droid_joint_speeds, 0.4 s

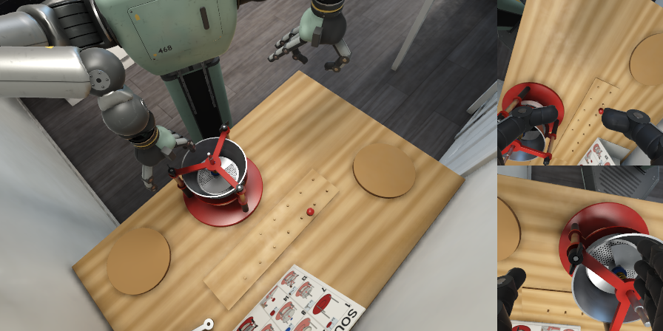R joints 130 38 -113 132 -69 26 56, 386 -151 236, -4 2 -100, -60 80 4, 114, tips 0 -67 145, 23 65 147, 0 64 147, -23 66 147. L joints 159 54 -121 136 -84 46 29, 344 259 353, 0 0 -100, 71 70 0, 40, tips 0 29 129, 23 -102 129, 0 -28 130, -23 -102 129. Torso joints 779. Base. Camera 766 -39 873, -42 10 -90, 37 93 -7

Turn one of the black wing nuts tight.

[0.06, -0.14, 0.06, -0.15, -0.01, 0.13, -0.14, 0.31, 0.000, 0.018, 0.001, 0.000, -0.034, 0.001, 0.000, -0.035, 0.000, 0.000, -0.035, 0.000, 0.00, 0.00, 0.00, 0.00, 0.00, 0.00, 0.00, 0.68, 0.000, 0.000, 0.000, 0.000, 0.000, 0.000, 0.000, 0.000, 0.000, 0.000, 0.000, 0.000, 0.000, 0.000, 0.000, 0.000]
